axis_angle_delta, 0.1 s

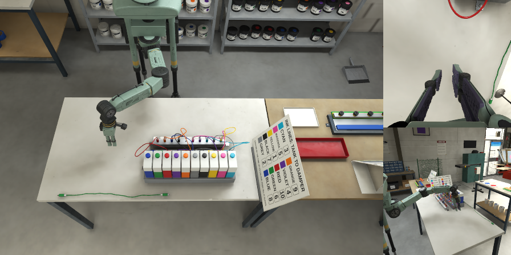R 858 -185 113, 16 -8 -98, 99 -2 16, 24. Base. Camera 1559 178 1434, -51 4 -86, 3 100 3

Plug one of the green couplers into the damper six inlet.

position: 1.1 -4.5 -0.7; rotation: -0.01 1.00 -0.09 5.9
base: 0.0 0.0 0.0
